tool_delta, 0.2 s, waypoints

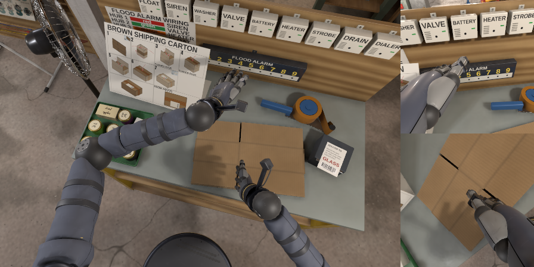R 62 833 195, -83 40 38, 52 79 33, 28, tips 56 104 74, 26 141 100, 4 153 102, -18 145 97, -40 123 85. L 120 706 390, 56 83 8, -4 12 -99, 27, tips 56 -104 74, 26 -139 103, 4 -154 102, -18 -145 97, -39 -121 88. Base. Camera 992, -1 93 37, 100 1 0

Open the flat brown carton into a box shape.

R502502503499503499501t501500501i501503496r500500500l500500500 L503500548498522467501t501500500i500495494m501501500r500501501l499498497 B500500500
